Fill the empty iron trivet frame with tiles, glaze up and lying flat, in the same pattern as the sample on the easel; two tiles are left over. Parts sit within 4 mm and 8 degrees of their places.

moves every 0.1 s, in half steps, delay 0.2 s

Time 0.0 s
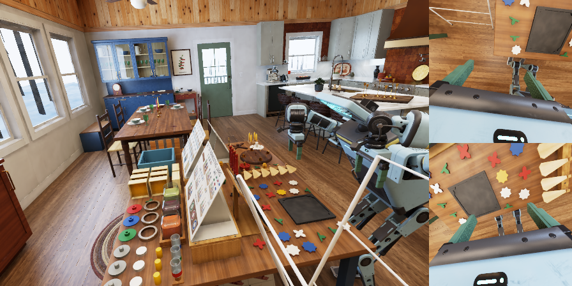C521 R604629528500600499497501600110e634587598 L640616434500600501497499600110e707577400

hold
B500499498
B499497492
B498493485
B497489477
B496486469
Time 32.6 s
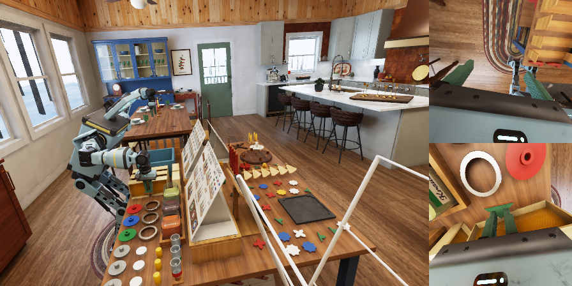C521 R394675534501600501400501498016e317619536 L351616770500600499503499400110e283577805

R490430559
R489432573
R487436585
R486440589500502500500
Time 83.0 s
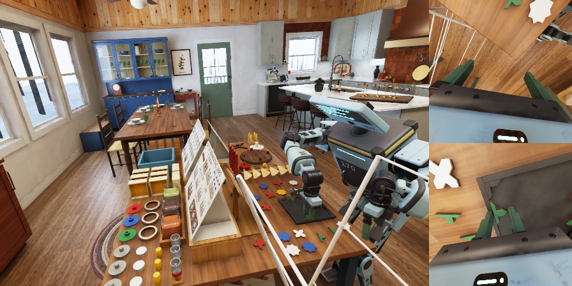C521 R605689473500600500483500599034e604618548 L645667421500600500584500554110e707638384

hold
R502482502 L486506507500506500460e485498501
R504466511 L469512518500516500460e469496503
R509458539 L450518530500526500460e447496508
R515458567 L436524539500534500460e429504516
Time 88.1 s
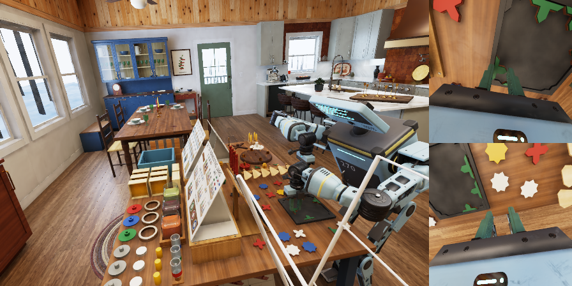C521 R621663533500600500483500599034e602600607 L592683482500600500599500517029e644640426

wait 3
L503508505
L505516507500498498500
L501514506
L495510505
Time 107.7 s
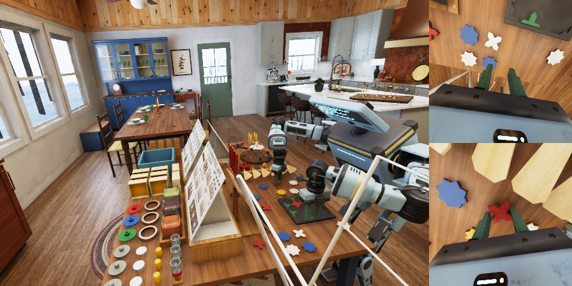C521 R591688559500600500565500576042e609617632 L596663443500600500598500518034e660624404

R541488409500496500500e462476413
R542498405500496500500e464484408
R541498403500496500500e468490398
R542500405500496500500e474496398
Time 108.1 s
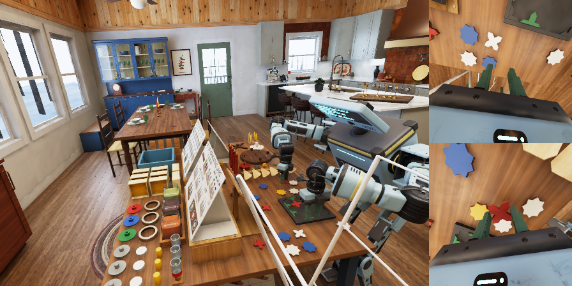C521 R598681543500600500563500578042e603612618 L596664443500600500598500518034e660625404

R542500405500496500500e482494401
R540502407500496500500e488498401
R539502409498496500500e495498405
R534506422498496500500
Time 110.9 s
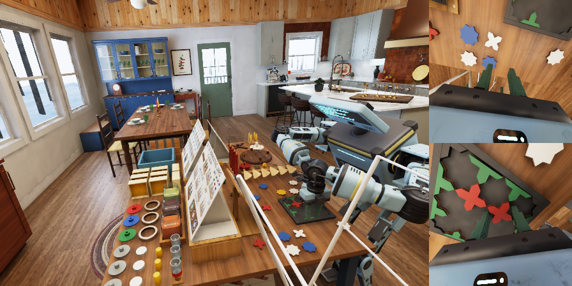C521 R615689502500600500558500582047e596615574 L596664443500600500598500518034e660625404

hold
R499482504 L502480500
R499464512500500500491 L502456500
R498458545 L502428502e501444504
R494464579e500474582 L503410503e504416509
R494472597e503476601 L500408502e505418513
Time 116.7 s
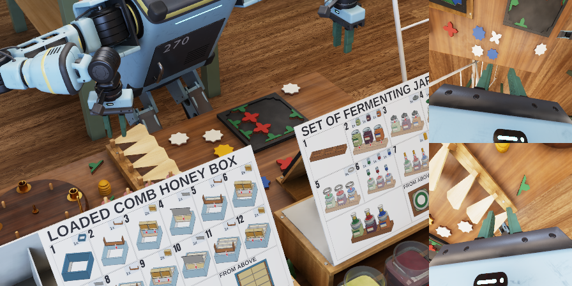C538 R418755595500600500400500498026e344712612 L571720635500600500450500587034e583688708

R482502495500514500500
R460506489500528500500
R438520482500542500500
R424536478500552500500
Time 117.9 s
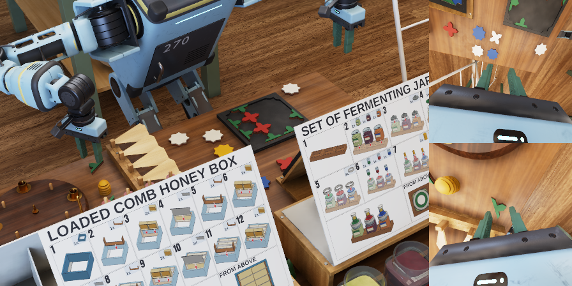C538 R399770590500600500410500544038e334719630 L572720635500600500450500587034e583688708

hold
R498518499
R498534499
R498532499
R500518500
R500508500
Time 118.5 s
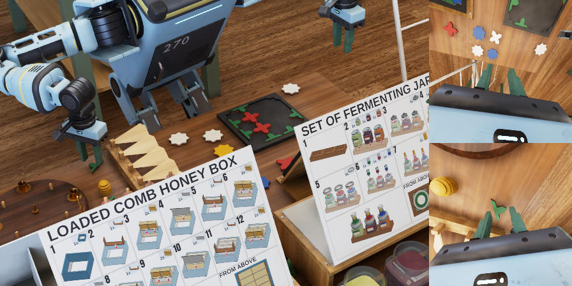C538 R399773589500600500410500544038e333719630 L572720635500600500450500587034e583687708

hold
R500500500
R500500500500500500488
hold
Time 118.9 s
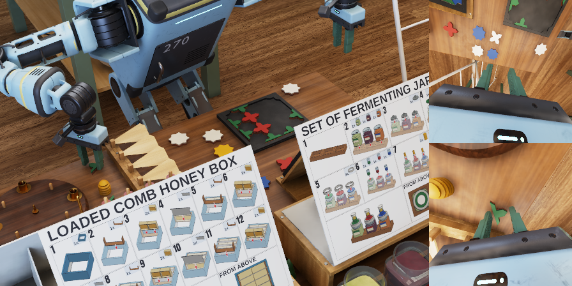C538 R399776589500600500410500544038e334719630 L572720635500600500450500587034e583687708

hold
hold
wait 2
R500480500
R502456501e500504500
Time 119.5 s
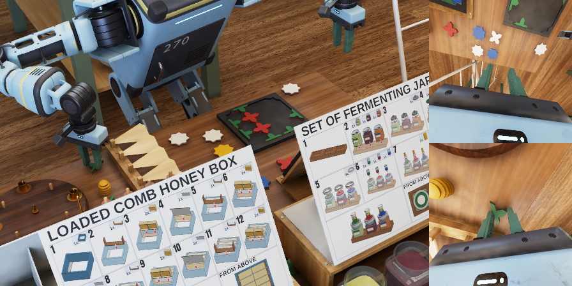C538 R399776589500600500410500544029e334719630 L572720635500600500450500587034e583687708

R513432506e505504489
R530416512e516496467
R558426525
R580450534
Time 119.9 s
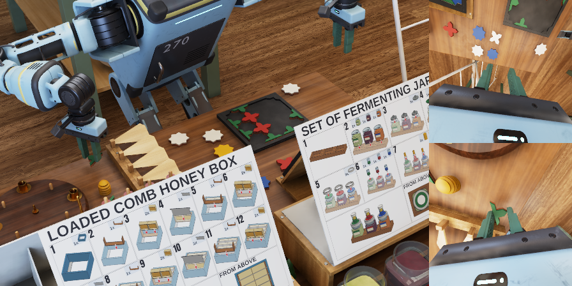C538 R400767590500600500410500544029e334719630 L572720635500600500450500587034e583688708

R596474540
R601490543
R601496546500500500500
R601500546
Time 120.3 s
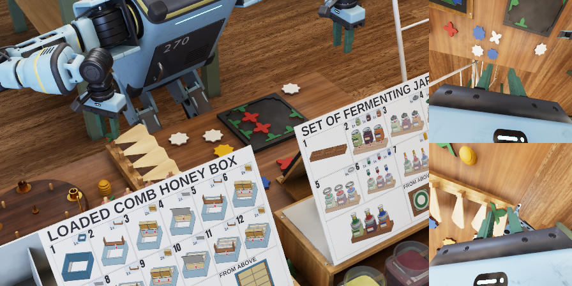C538 R416755597500600500410500544029e342713615 L572720635500600500450500587034e582688708

R602502544e605452420
R602504544e614454428
R602506544e622458438
R602510544e634468450
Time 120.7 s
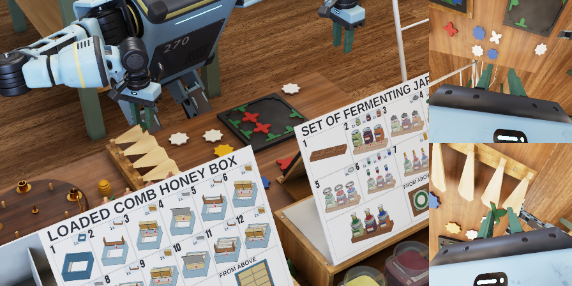C538 R438755606499600500410500543029e362703596 L572720635500600500450500587034e582688708

R604512542e638476462
R604512542e635480474
R602512544501496498500e632484487
R602514544500488500500
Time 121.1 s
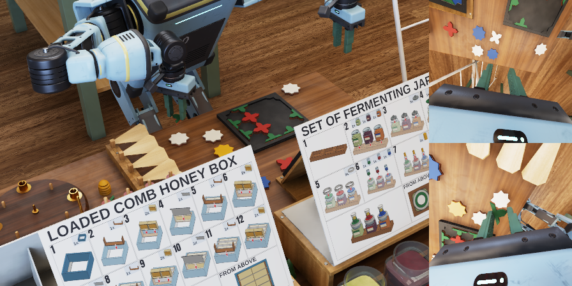C538 R460757616499600500410499543029e391696584 L572720635500600500450500587034e582688708

R604516542498474499500
R604514542499462497500
R604514542501454498500e612510521
R604514542501448498500e608510531
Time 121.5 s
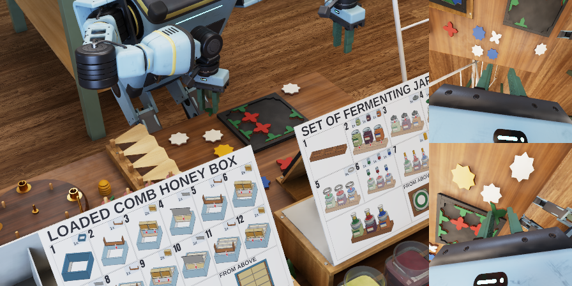C538 R483759626499600499406499534029e420694583 L572720635500600500450500587034e582688708

R604514542501446498500e601512536
R604514542501446498500e598516543
R605512540499446497500
R600514540499448497500
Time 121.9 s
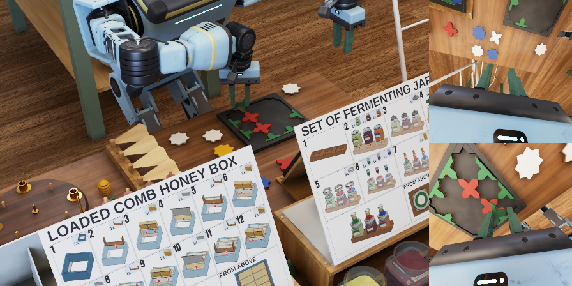C538 R505762635499600500400499498029e444697590 L572721635500600500450500587034e583688708

R590514534499454497500
R574516528501462498500
R547522516500474500500
R521526504498488499500
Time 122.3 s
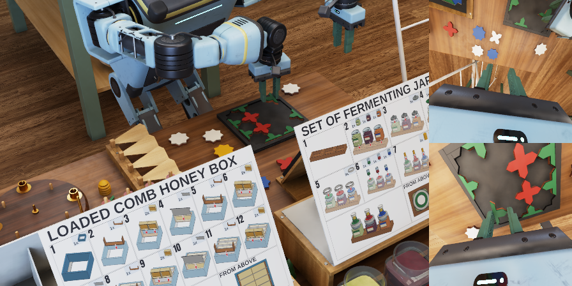C538 R526765644500600500408500462029e463701601 L572720635500600500450500587034e582687708

R507518497
hold
hold
hold
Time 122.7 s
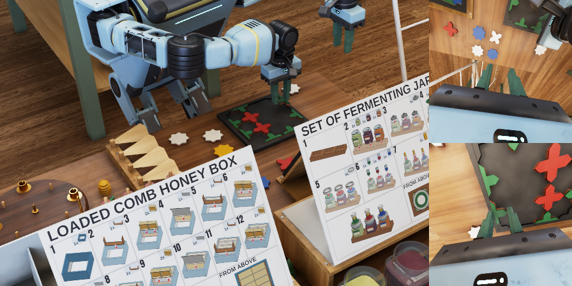C538 R532769647500600500413499451029e468704606 L572720635500600500450500587034e583687708

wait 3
R502502501
R504506500
R503508499
R500510500
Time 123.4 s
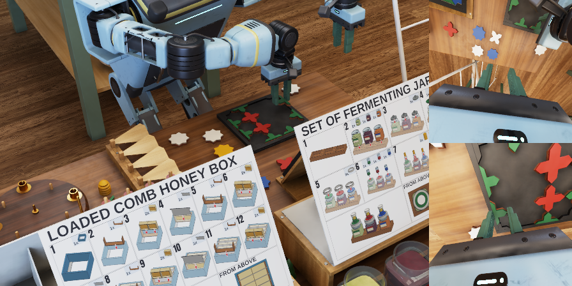C538 R533770647500600500413500451029e468704605 L572720635500600500450500587034e583687708

R500514500
R500516500
R500510500
R500504500
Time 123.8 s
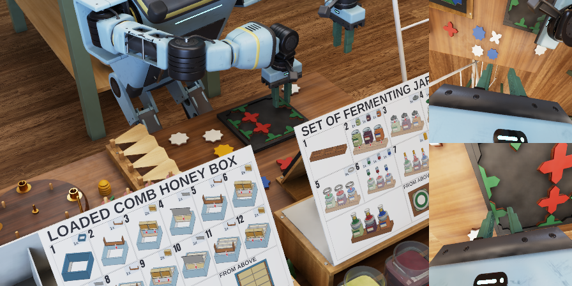C538 R533772647500600500413500451029e469706606 L572720635500600500450500587034e583687708

hold
hold
R500500500500498500505
hold
hold
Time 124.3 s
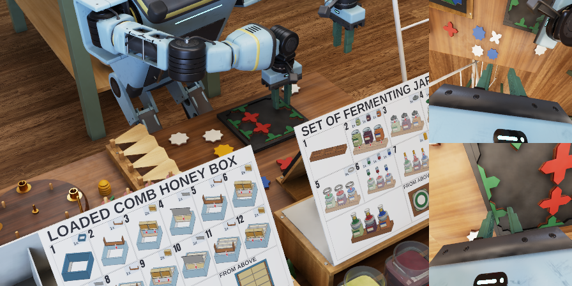C538 R533773647500600500413500451029e469706606 L572720635500600500450500587034e583687708

hold
R499484497500502500500
R499468487500502500518
R498468454500504500500
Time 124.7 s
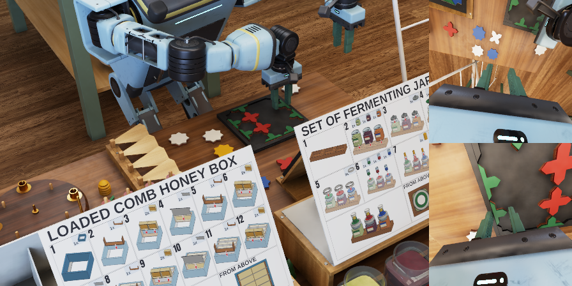C538 R533773647500600500413500450034e469706606 L572720635500600500450500587034e583687708

R497480422500508500500
R496490405500512500500
R495496400500512500500e466498471
R494500397500512500500e465498473
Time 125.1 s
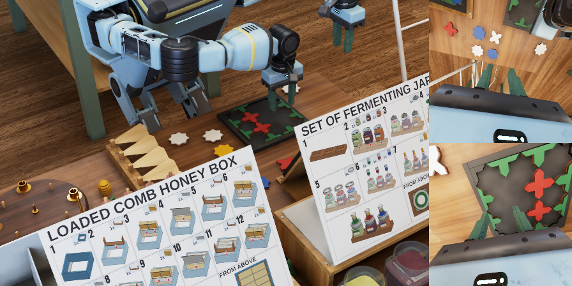C538 R532767635500600500411500454052e465704602 L572720635500600500450500587034e583687708

R497500396500512500500e469500478
R497500396500510500500
R494500397500510500500
R494500397500512500500
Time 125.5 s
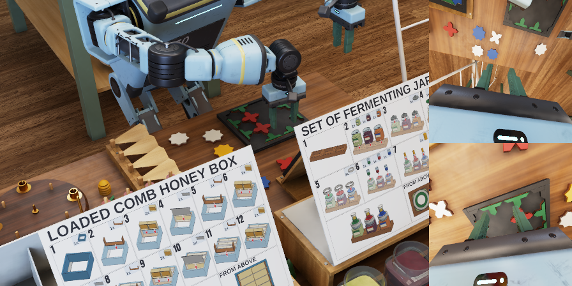C538 R531767612500600500407500463052e457704596 L572720635500600500450500587034e583688708

R496502402500512500500
R497504415498510499500
R498506432497508501500
R499510457
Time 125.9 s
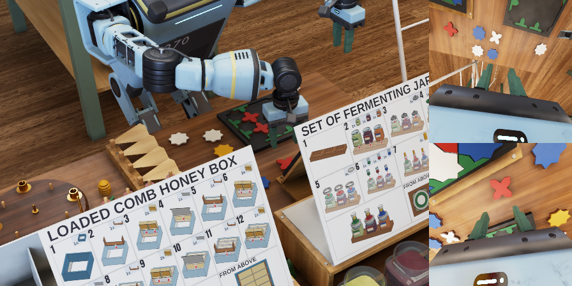C538 R530767590500600501404500471052e454706594 L572720635500600500450500587034e583687708

R501512477
R499508490
hold
R500500500
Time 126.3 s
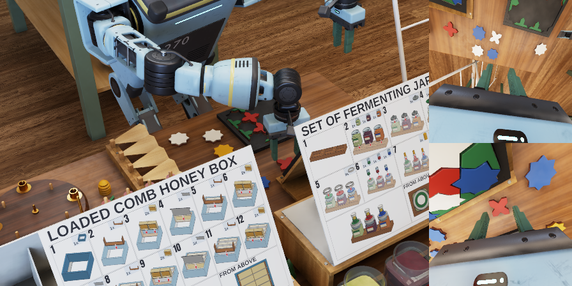C538 R530769582500600500404500473052e454708594 L572720635500600500450500587034e583687708

hold
hold
R503518499501502498500
R504534500501504498500
R503534502
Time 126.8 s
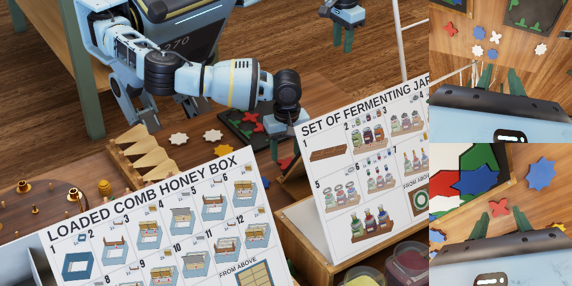C538 R530770582500600500404500473052e454708594 L572720635500600500450500587034e583687708

R502520501
R500508500
hold
hold
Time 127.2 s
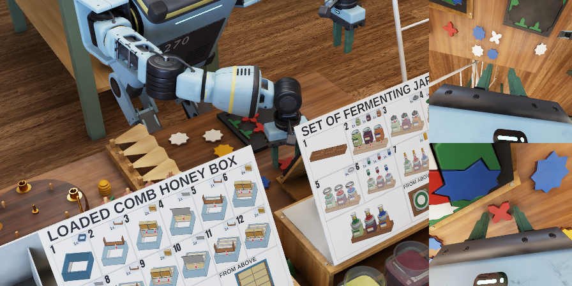C538 R531776582500600500403500475052e455711594 L572720635500600500450500587034e583688708

R500500500500500500488
hold
hold
hold
hold
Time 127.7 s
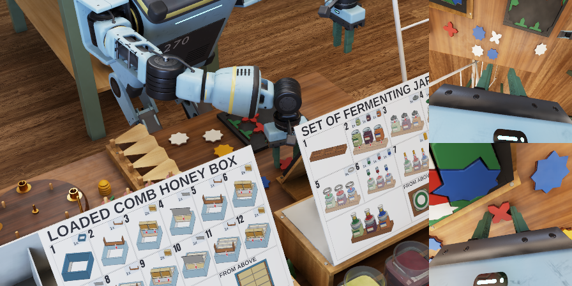C538 R530776582500600500403500475042e455711594 L572720635500600500450500587034e583687708

hold
R500482500
R500464504500502500500
R496452528500508500500
R492454557500514500500
R489468581500520500500
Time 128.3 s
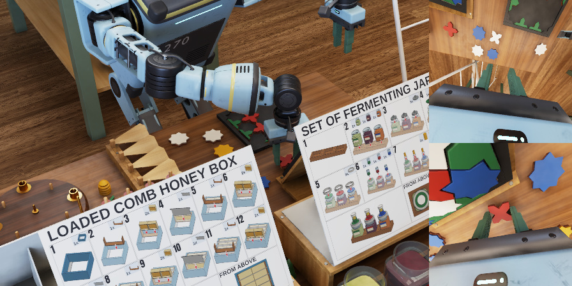C538 R531772582500600500403501476042e454709594 L572720635500600500450500587034e583687708

R484488596500524500500e489474495
R482498602500526500500e500480500
R484500604502528501500
R486500605502526501500
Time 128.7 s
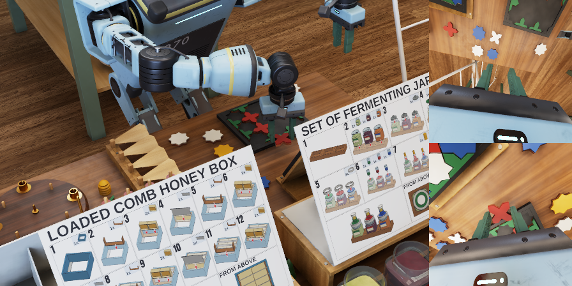C538 R528765599501600500401501489042e451703592 L572721635500600500450500587034e583688708

R485500602500526500500
R485500602500526500500
R485500597502526501500
R488506582502522501500
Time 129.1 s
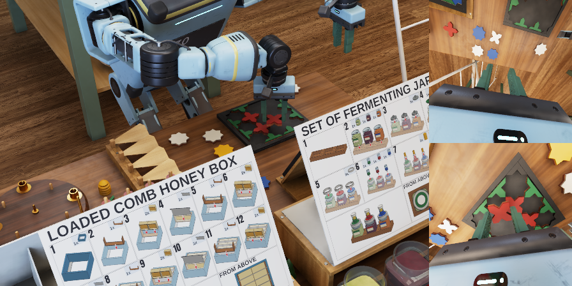C538 R525765621500600499400500509042e453701594 L572720635500600500450500587034e582688708

R490512565500516500500
R494520536500510500500e516498512
R498522515e505504503
R501514503
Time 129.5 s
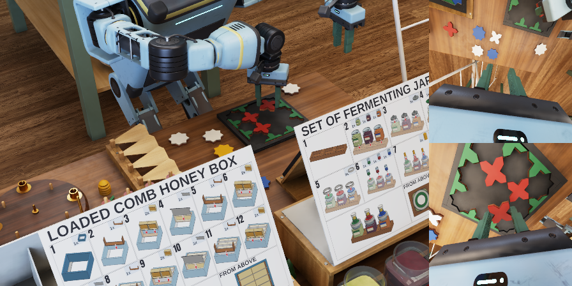C538 R522767639500600499403500525042e458700598 L572720635500600500450500587034e582688708

hold
hold
hold
hold
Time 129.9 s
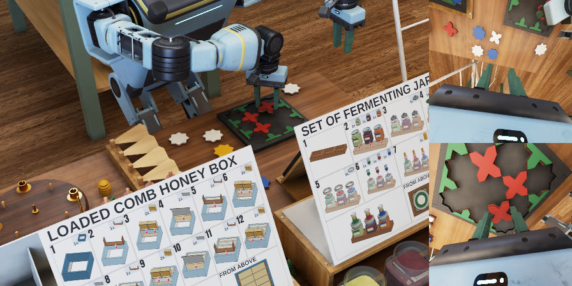C538 R522770641500600500404500527042e460701598 L572720635500600500450500587034e583688708

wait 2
R503502499
R506506499
R504508500
R502510501
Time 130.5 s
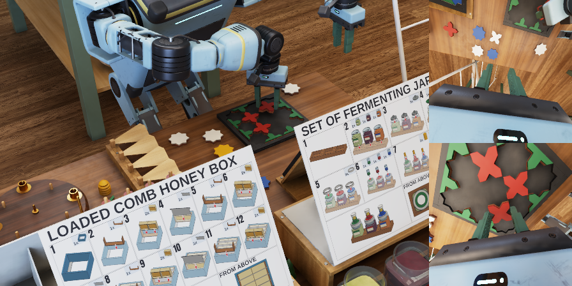C538 R522770641500600500404500527042e460701598 L572720635500600500450500587034e583688708

R500514500
R500518500
R500512500
hold
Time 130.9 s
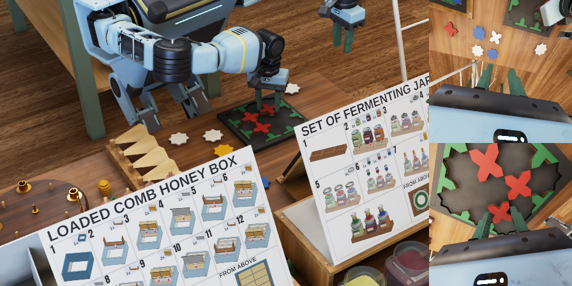C538 R523773641500600500404500527042e460702599 L572720635500600500450500587034e583688708

hold
R500500500500500500505
hold
hold
hold
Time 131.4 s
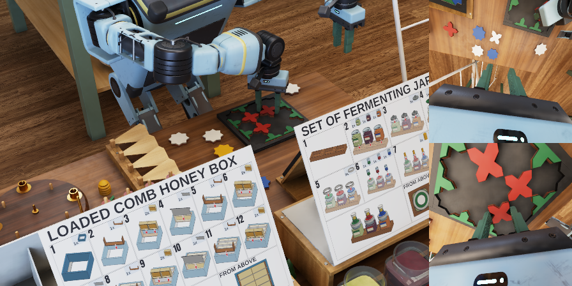C538 R523774641500600500404500527046e460703599 L572720635500600500450500587034e583688708

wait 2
R495482497500498500500
R486466491500496500522
R457466475500492500500
R425480454502486501500
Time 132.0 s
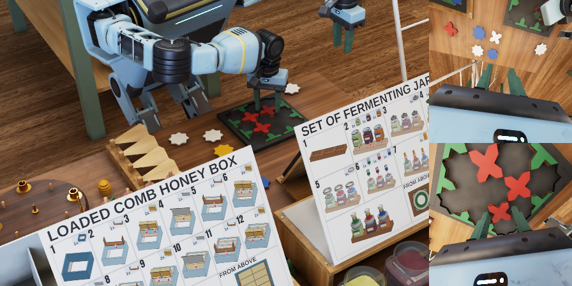C538 R522771640500600500403500526047e460702598 L572720635500600500450500587034e583688708

R408490444502480501500
R403496441500478500500e398488452
R402500442500480500500
R405500444502480501500
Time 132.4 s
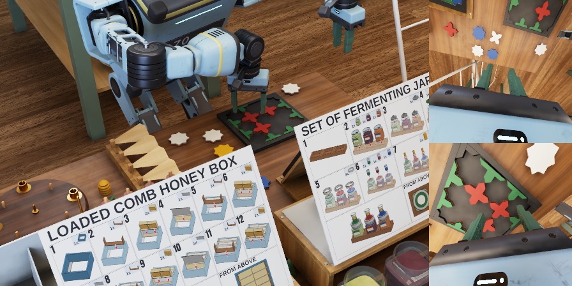C538 R506767631500600500401500514069e445699590 L572720634500600500450500587034e583688708

R416502449501482503500
R430506458499486502500
R453512473499490502500
R475516487
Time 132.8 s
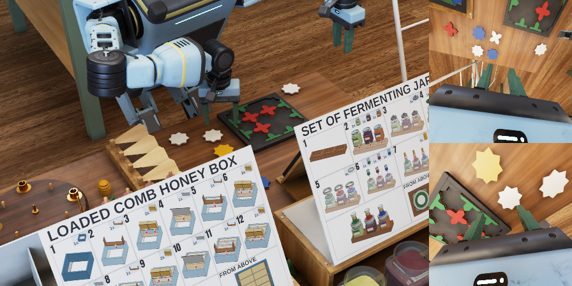C538 R486767619501600500400501500069e422699583 L572720635500600500450500587034e583688708

R492510495502498501500
hold
hold
hold
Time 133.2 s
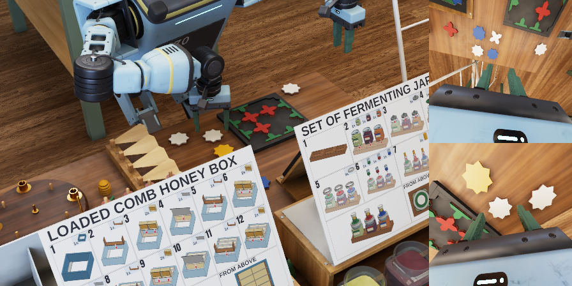C538 R481770616500600500400500497069e414701581 L572720635500600500450500587034e583688708

hold
R502518501e509504501
R502532501e510510499 Le501504498
R502528501500502500500
R503518499
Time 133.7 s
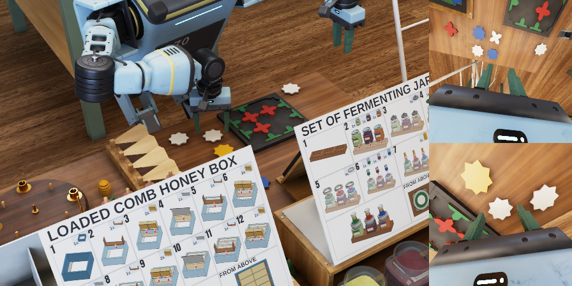C538 R481772616500600500400500497069e414701581 L572721635500600500450500587034e582688708

R500512500
hold
hold
R500500500500500500487
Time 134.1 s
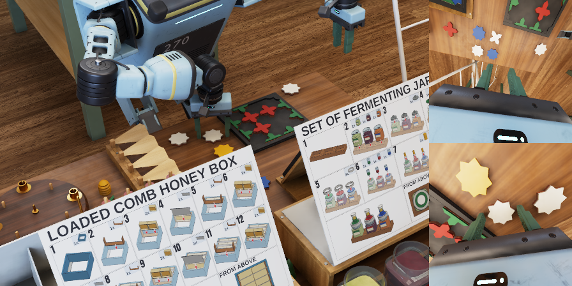C538 R482776616500600500400500498069e415704581 L572721635500600500450500587034e583688707

hold
hold
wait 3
R500482500
R503464502
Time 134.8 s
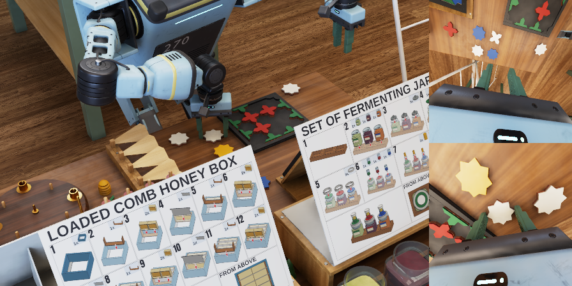C538 R482776616500600500400500498059e415704581 L572720635500600500450500587034e583688707

R526454507498510499500
R555454514498520499500
R577470521499528502500e582480517
R587490524500532500500e590490519
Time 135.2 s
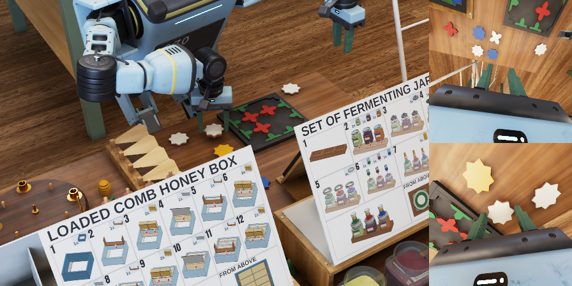C538 R484769617501600500400501501059e417701582 L571720635500600500450500587034e583688707

R577504521500528500500e578500519
R559512516500522500500e559502519
R532518509e534506510
R511520505499504497500e512512503 Le499494502
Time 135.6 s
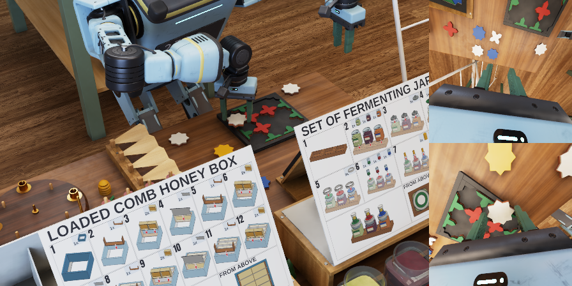C538 R501766622500600500402500522059e434698586 L572721635500600500450500587034e583688707

R502514501
R500504500
hold
hold
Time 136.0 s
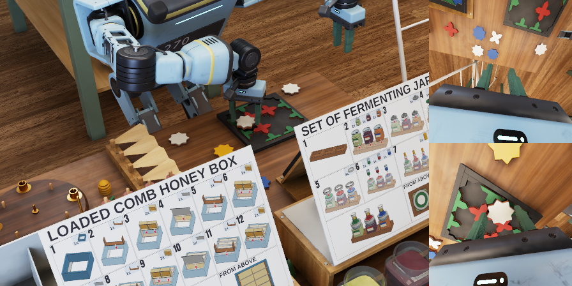C538 R505769623500600500404500528059e439700587 L572720634500600500450500587034e582687708

hold
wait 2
R503502499
R506504499500498500500
R506508499
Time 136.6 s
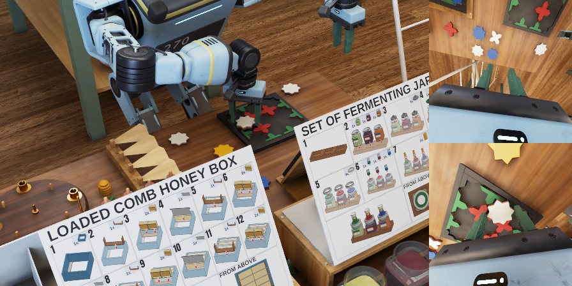C538 R505770623500600500404501527059e439700587 L572720635500600500450500587034e582687708

R503508499
R500508500
R500508500
R500506500
